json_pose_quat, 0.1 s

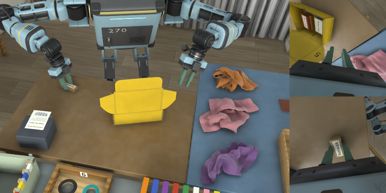R 355 -313 19, 13 22 -97, -84 54 1, 30. L 525 214 136, 32 -38 -87, -4 91 -41, 26. Camera 1501 -100 1033, -71 10 -70, 12 99 2
{"right": {"position": [0.355, -0.313, 0.019], "rotation": [0.109, -0.476, 0.870, 0.066], "gripper": 0.030}, "left": {"position": [0.525, 0.214, 0.136], "rotation": [0.154, -0.052, 0.966, -0.202], "gripper": 0.026}}

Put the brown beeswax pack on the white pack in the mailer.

{"right": {"position": [0.356, -0.312, 0.032], "gripper": 0.028}}
